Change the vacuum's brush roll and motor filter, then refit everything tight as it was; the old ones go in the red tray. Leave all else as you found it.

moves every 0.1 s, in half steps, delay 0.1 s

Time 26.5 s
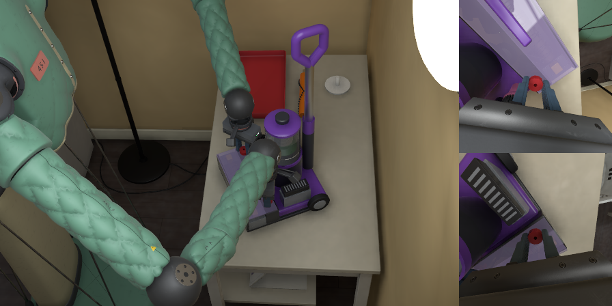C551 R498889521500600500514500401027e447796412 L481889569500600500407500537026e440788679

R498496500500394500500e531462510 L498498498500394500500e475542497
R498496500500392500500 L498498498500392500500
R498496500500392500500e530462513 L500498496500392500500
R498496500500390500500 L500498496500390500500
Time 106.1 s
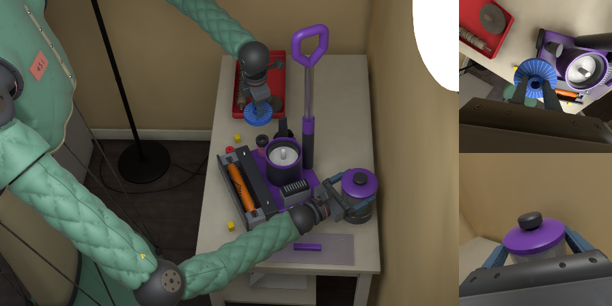C551 R566878524587499550550501413100e433821422 L495858576500600500533500406030e424809679

L555506397
L562506410
L560508427
L543514451
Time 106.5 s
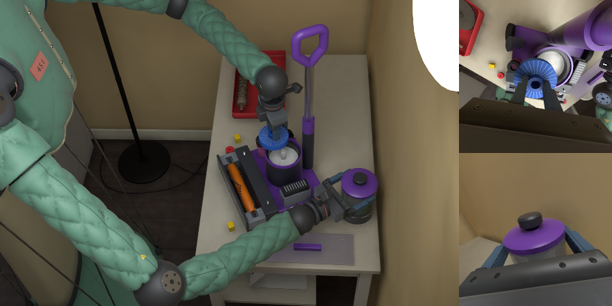C551 R566878524587499550550501413100e433821422 L508860556499600500533500406030e437813659

L519516476
L505510493
L500502500
hold
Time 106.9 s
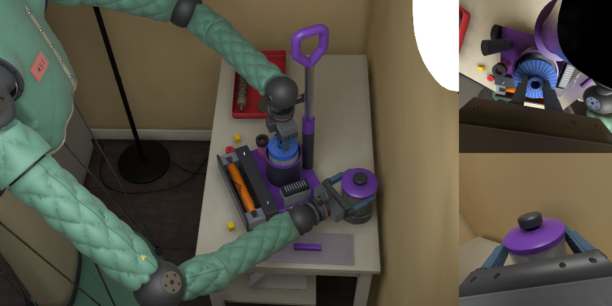C551 R566878524587499550550501413100e433821422 L511863552500600500533500406030e438814656

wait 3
L498498500
L498498502
hold
hold
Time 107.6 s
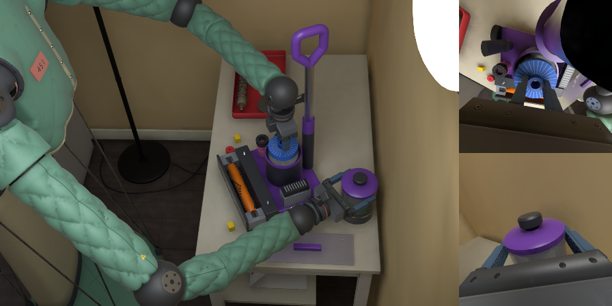C551 R566878524587499550550501413100e433821422 L511863553500600500533500406030e438814656

hold
L498498500
L498502500
L498506500
L498506500
L498508500
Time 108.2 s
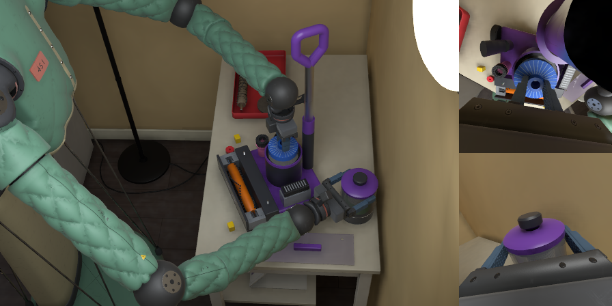C551 R566878524587499550550501413100e433821422 L511864553500600500533500406030e438815656

L500510498
L498510498
L498508500
L498508502
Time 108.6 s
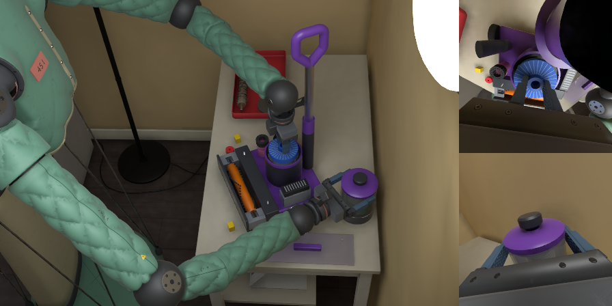C551 R566878524587499550550501413100e433821422 L511867553500600500533500406030e437815655

L498508500
L498508500
L498508498
L498508498
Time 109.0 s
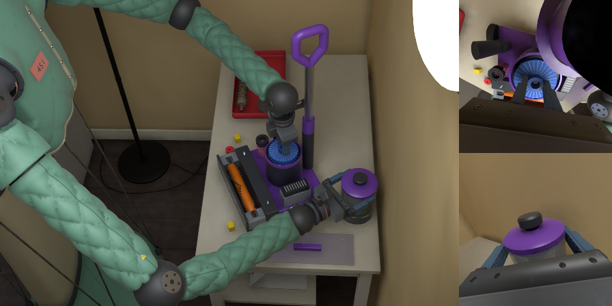C551 R566878524587499550550501413100e433821422 L511869553500600500533500406030e437816655

L498508500
L498508500
L498510500
L500508500e507498493
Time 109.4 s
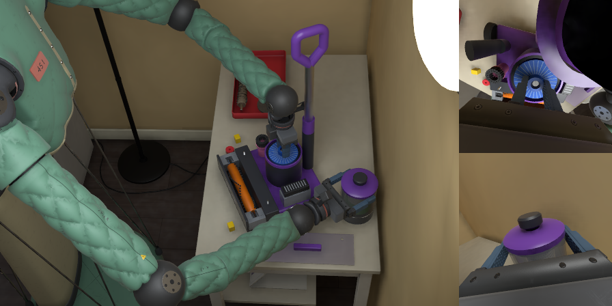C551 R566878524587499550550501413100e433821422 L511872553500600500533500406030e436817655

L500508500
L498508500
L496506500
hold
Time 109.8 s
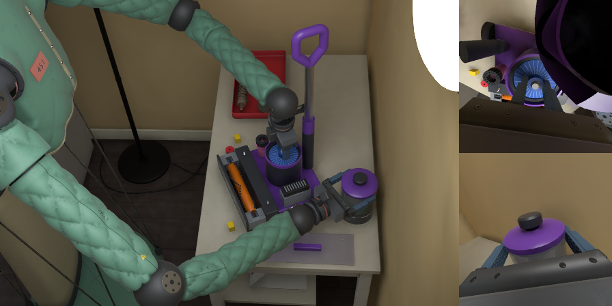C551 R566878524587499550550501413100e433821422 L511874553500600500533500406030e436817655

hold
L498500500500500500510
L498498500500500500520
hold
R494502499 L498492500
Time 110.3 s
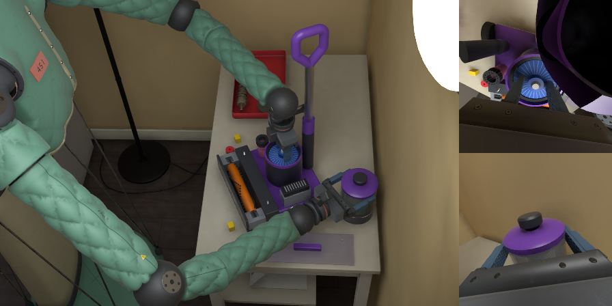C551 R566878524587499550550501413100e433821422 L511874553500600500533500406050e436817655

R496480498 L498474500
R496454498 L493454507
R496414498 L464456534
R494390499 L429470567500500498486
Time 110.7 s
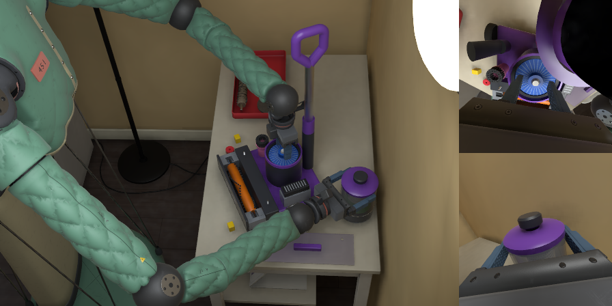C551 R566872523587501550550502413100e431820417 L510868554500600500533500406050e435815659

R496382502e507472473 L412490589
R494380503e517462472 L408500595
R484390502e516458468 L410508595500500502500
R468402502e512458462 L412510593
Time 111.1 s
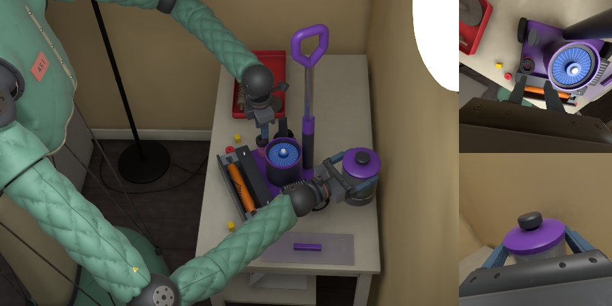C551 R565847523587500549549502413100e432812407 L491866573501600500533499406036e418812681

R434434504e493472460 L412508589
R404468503e471492461 L417506582
R388486505e462504464 L433504566
R388492505e460508470 L454500541
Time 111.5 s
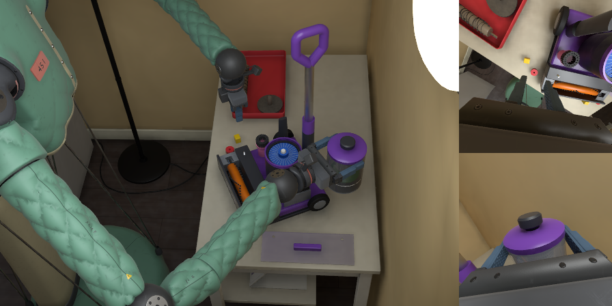C551 R549836524587501549549502413100e426806396 L473868592500600500533500406036e402804698

R388500507e459512473 L478500521
R392498508e459514477 L494500505
R396498522e469518490
R406496541e483524508
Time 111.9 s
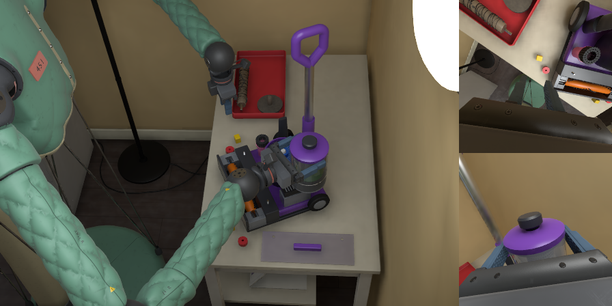C551 R525835526587501549549502413100e418808390 L469869596500600500533500406036e399803701

R434496574e509534541
R469494598e534540569
R493496601e543536580
R502500588e541530574
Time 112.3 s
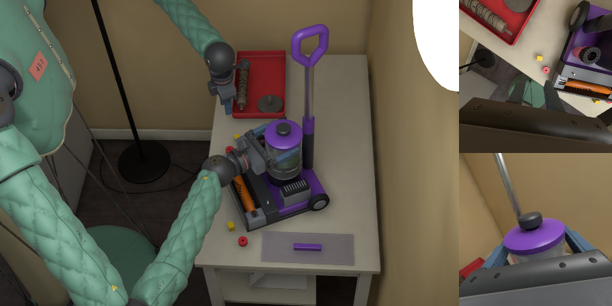C551 R513835543587500550550502413100e422816402 L469869596500600500534500406036e399803701

R502506556
R499514522
R496510504
hold
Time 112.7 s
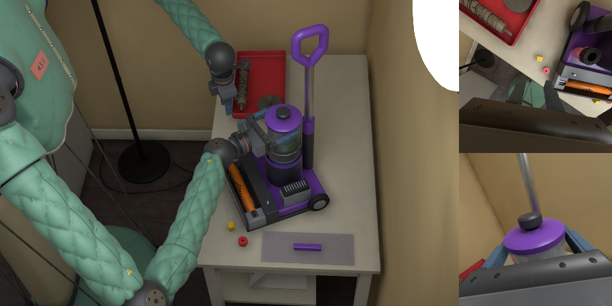C551 R514838554587500550550502413100e425819409 L469869596500600500533500406036e399803701

hold
hold
hold
hold
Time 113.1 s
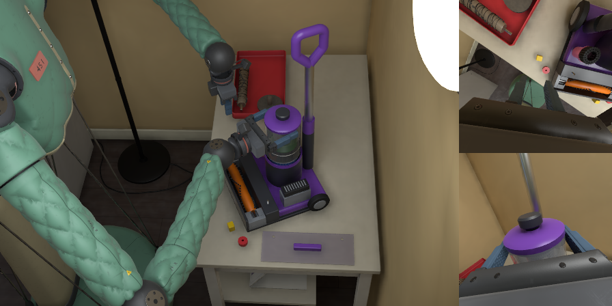C551 R514838554587500550550502413100e425820409 L469869596500600500533500406036e399803701

hold
hold
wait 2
L498496496
hold
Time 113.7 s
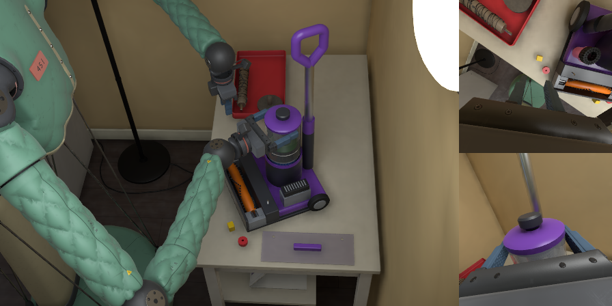C551 R514838554587500550550502413100e425819409 L469869596500600500533500406036e399803701

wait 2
R498496498
R500500500500498498500
R500504500
R500506498
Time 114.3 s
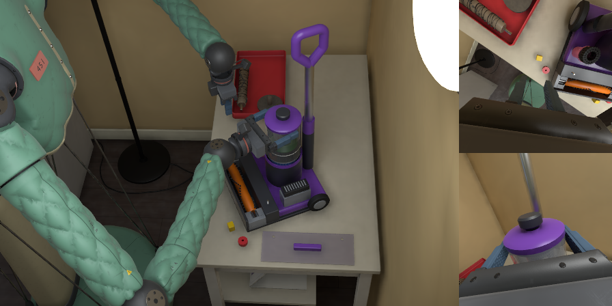C551 R515839554586500550550501414100e425820409 L469868596500600500533500406036e399803701

R498506498
R498506498
R498506498
R498510498
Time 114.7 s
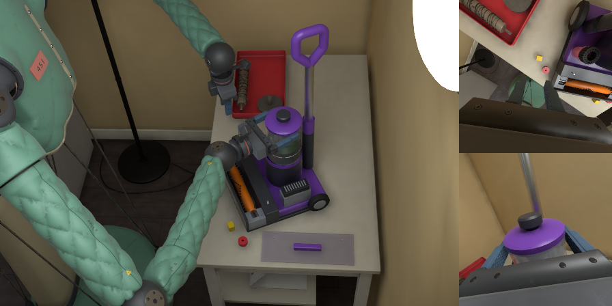C551 R515840554586500550550501414100e424821410 L469868596500600500533500406036e399803701

R500496498
hold
hold
hold
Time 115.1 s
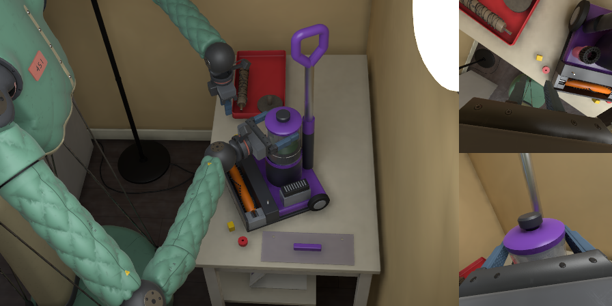C551 R515840554586500550550501414100e424821410 L469869596500600500533500406036e399803700

hold
hold
hold
R496498496
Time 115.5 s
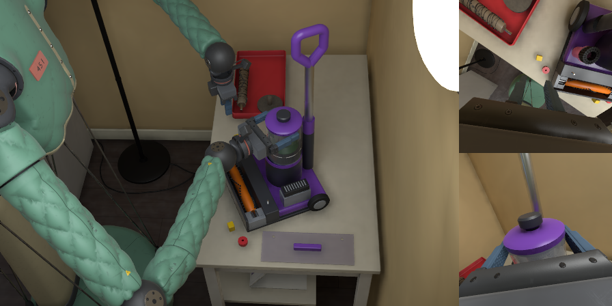C551 R515840554586499551551501414100e424821410 L469868596500600500533500406036e399803701

hold
R498498498
R498500498
hold
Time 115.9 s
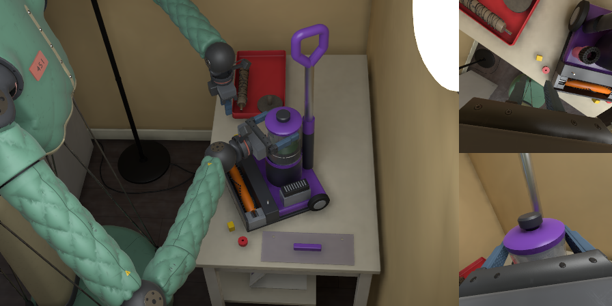C551 R515841554586499550550501414100e423821410 L469868596500600500533500406036e399803701

hold
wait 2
R500500498
R502500498
R500500496
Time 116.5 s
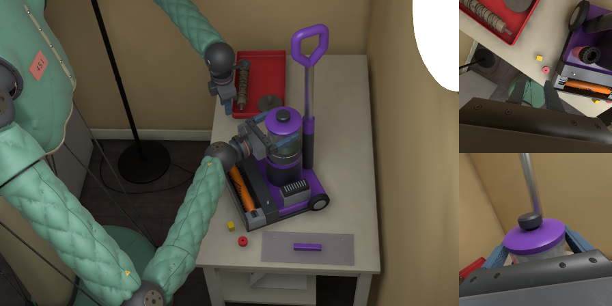C551 R515841554586499550550501414100e423821410 L469868596500600500533500406036e399803700

R499500494
R497498494500500502500
hold
R496500496
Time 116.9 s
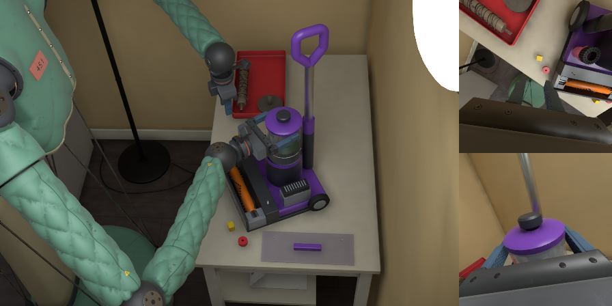C551 R515840554586499551551501414100e423821409 L469869596500600500533500406036e399803700

R494500497
R492500499
hold
R498498502
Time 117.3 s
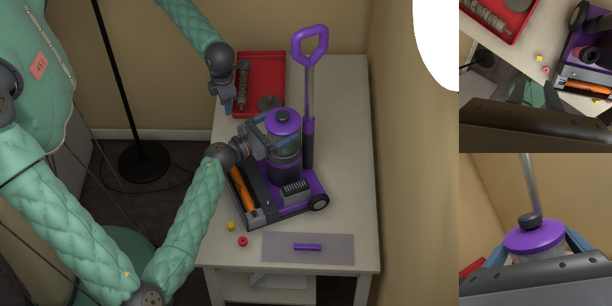C551 R514841554586500550550501414100e423821409 L469868596500600500533500406036e399803700

R500494500
hold
R496498496
R498500496500500502500
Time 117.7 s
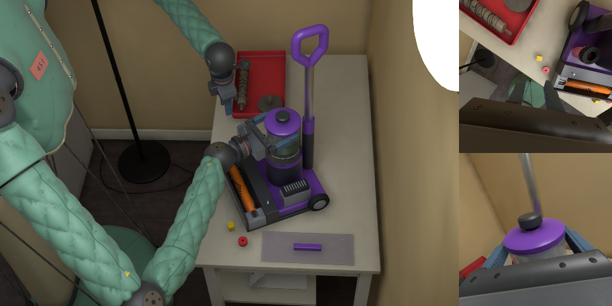C551 R514841554586500550550501414100e423822409 L469868596500600500533500406036e399803701

R498500498
R498500498500500502500
R498500498
R498502498
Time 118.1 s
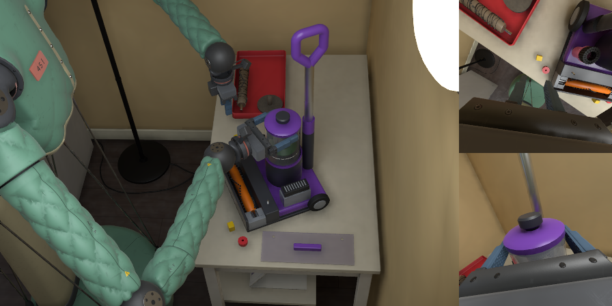C551 R514842554586501550550502414100e423822410 L469868596500600500533500406036e399803701

R496500498502500502500
R496500498
R496502498500500502500
R498502498
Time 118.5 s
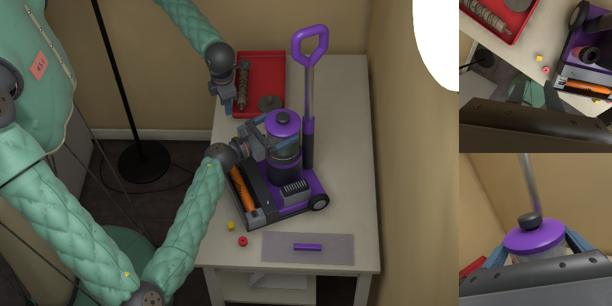C551 R514843554586501550550503414100e422822410 L469868596500600500533500406036e399803701

R498504498
R498504496500500502500
R498502496500500500500
hold
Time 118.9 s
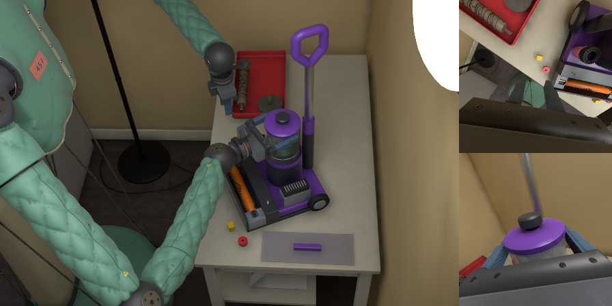C551 R514843554586500551551502414100e422823410 L469868596500600500533500406036e399803700

R500500498500500500500
hold
R498496498
hold
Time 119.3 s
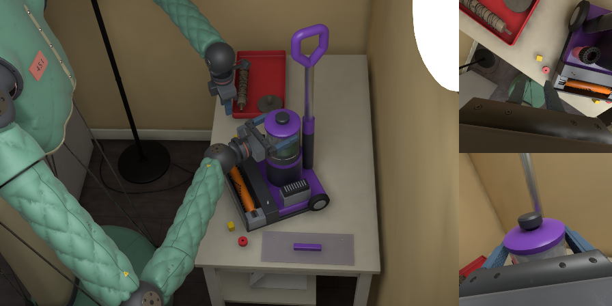C551 R514843554586500551551502414100e422823410 L469869596500600500533500406036e399803700

hold
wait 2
R498496498500500500510
hold
hold
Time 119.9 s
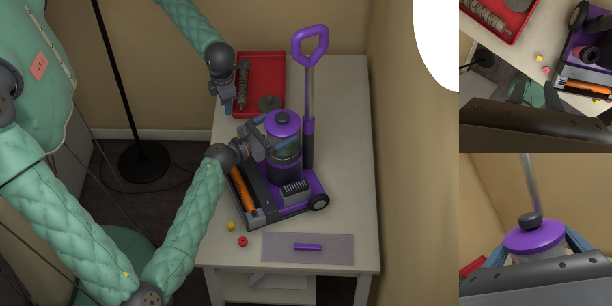C551 R514843554586500551551502414100e422823410 L469868596500600500533500406036e399803701

hold
R491496495 L500502498
R472496485 L502514498
R450496471 L506536497
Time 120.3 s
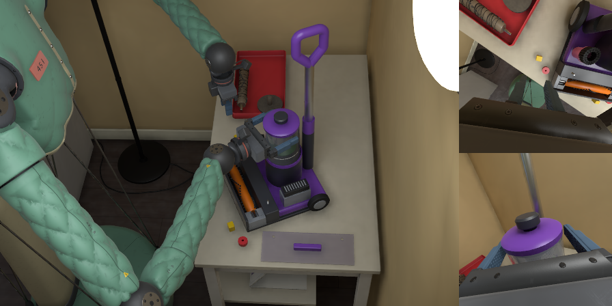C551 R512843553586500551551501414110e420823408 L470870596500600500533500406036e399803700

R429498458e463496458 L512568497
R422510451497502508500e466486450 L516592496
R438540449485504528500e489468453 L518592496
R452566449473506547460e515450458 L516584496
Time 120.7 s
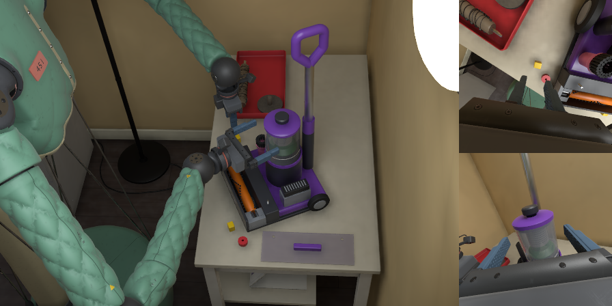C551 R497847543586511549549502413110e413819397 L473888595500600500533500406036e399810695

R458580448468506558460e535442468 L510562499
R456586449467506562460e546442479 L504540500
R456586447467508564460e551442488 L500520500
R451590441466508568465e554444498 L498508500
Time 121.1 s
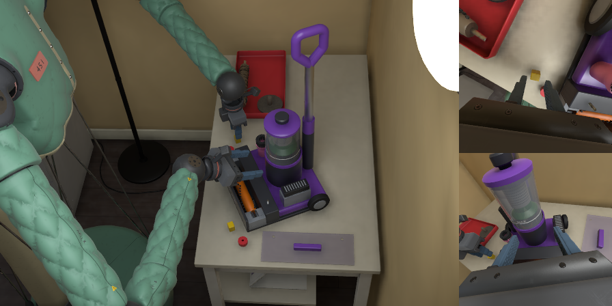C551 R488866532573559536543502410070e421807392 L474899595500600500533500406036e399814692

R449588439466508570500e555452506
R444592436467508576500e554460516 L498496498
R445590438467508576500e549472523
R445582440468508574500e544484529
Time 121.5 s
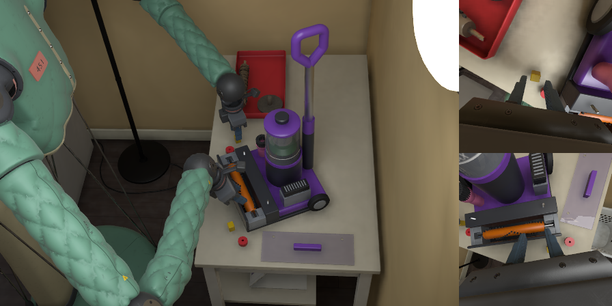C551 R477883520538591517538501408037e428800392 L474899595500600500533500406036e399814692

R452568451475508563500e534496532
R470552469484506540500e519508528
R486534485492502519500e510510521
R493516495e508506513
